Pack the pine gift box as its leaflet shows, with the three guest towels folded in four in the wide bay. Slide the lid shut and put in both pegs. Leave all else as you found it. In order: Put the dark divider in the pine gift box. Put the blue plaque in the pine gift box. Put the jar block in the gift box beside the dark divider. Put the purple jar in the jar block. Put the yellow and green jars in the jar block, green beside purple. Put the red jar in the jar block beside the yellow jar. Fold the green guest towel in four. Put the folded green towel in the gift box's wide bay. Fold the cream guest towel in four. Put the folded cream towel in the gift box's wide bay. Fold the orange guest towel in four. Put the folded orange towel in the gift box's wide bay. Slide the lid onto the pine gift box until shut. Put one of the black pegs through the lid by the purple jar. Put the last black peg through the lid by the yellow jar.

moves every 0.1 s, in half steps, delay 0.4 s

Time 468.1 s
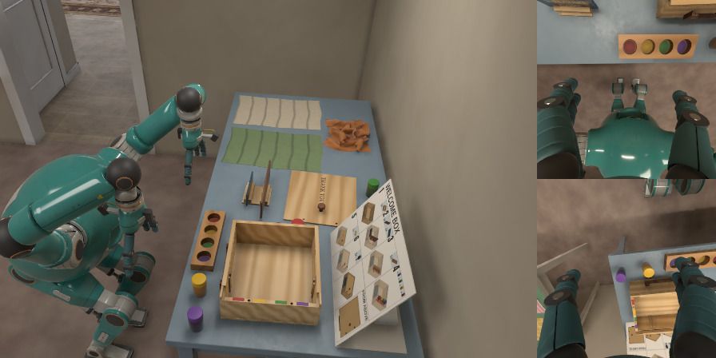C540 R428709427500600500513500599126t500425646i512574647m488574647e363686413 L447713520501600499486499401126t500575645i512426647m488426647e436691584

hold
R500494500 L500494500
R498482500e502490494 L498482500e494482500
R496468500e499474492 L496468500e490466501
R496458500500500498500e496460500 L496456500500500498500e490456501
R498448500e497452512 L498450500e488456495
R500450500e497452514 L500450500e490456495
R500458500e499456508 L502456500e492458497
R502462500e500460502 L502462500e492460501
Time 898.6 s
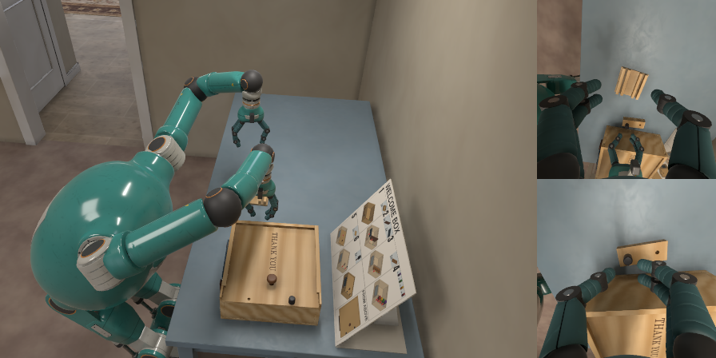C540 R500754507499600500600501494030t500476646i512523647m488523647e478681437 L490722568500600500599500513069t500544646i512458647m488458647e439696611

hold
hold
R500508500t500503499i500498500m500498500
R498516502t500507498i500496499m500496499
R498520502t500503500i500498500m500498500
R498518502t500506499i500495499m500495499
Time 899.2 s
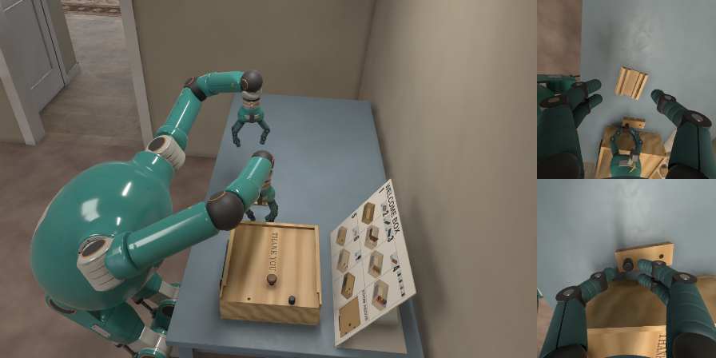C540 R500759507499600500600501494030t500476646i512523647m488523647e479684437 L490722568500600500599500513069t500544646i512458647m488458647e439696611

R500516500t500500501i500499500m500499500
R500512500t500505499i500495499m500495499
R500512500t500498501i500501501m500500501
R500512500
Ri500502501
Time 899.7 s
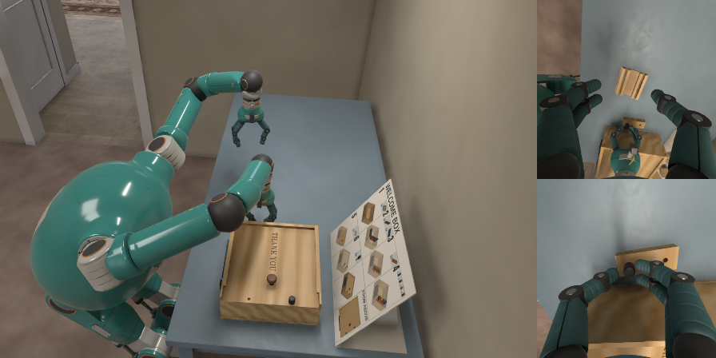C540 R500763507499600500600501494021t500481645i512519646m488520646e480686437 L490722568500600500599500513069t500544646i512458647m488458647e439696611

hold
hold
Rt500502499i500498499m500498499
Rt500507497i500494498m500494498
Rt500503499i500498499m500497499
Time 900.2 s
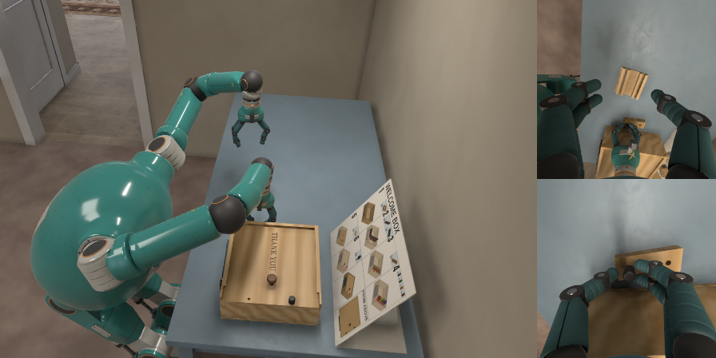C540 R500765507499600500600501494022t500480646i512519647m488519647e480688437 L490722568500600500599500513069t500544646i512458647m488458647e439696611

Rt500507498i500495499m500494499
Rt500511496i500492497m500491497
Rt500497501i500502501m500502501
Rt500503499i500497499m500497499
Rt500510496i500492497m500491497
Rt500520490i500484493m500484493
Rt500520489i500484493m500484492
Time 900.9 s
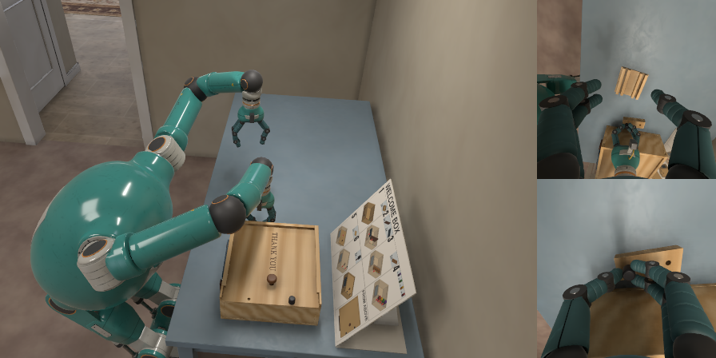C540 R500765507499600500600501494008t500488643i512513645m488513645e480688437 L490722568500600500599500513069t500544646i512458647m488458647e439696611

Rt500520490i500482493m500483493
hold
hold
Rt500519490i500482492
hold
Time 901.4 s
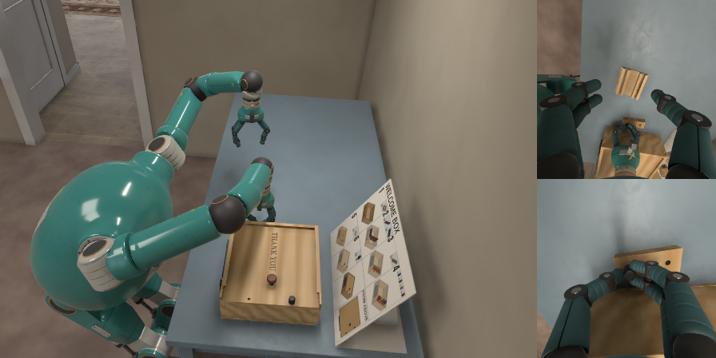C540 R500765507499600500600501494005t500490642i512512645m488511644e480688437 L490722568500600500599500513069t500544646i512458647m488458647e439696611

hold
R500494500e494488504
R500486500e494486502
R500482500
R500482500
R500482500
R500482500
